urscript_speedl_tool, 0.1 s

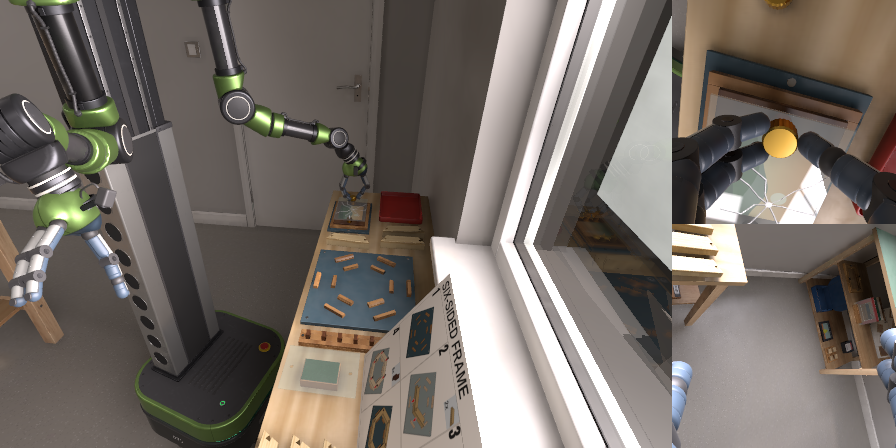R -358 360 397, 28 68 -68, -24 -63 -74, 126, tips 0 -75 146, 12 74 147, -12 74 147. L 68 664 1252, 0 100 0, 100 0 4, 19, tips 0 18 144, 12 -18 146, -12 -17 147. Base. Camera 722, 0 53 85, 100 0 0

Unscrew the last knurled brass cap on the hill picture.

speedl(in_tool([0.000, 0.000, 0.000, 0.00, 0.00, 0.00]), a=5) # right
rq_move(0) # right
set_thumb([0.000, 0.000, 0.000]) # right
set_index([0.000, 0.000, 0.000]) # right
set_middle([0.000, 0.000, 0.000]) # right
speedl(in_tool([0.000, 0.000, 0.000, 0.00, 0.00, 1.43]), a=5) # left
rq_move(198) # left
set_thumb([0.000, 0.027, -0.001]) # left
set_index([0.000, -0.037, -0.010]) # left
set_middle([0.000, -0.047, -0.010]) # left
set_base([0.000, 0.000, 0.00])
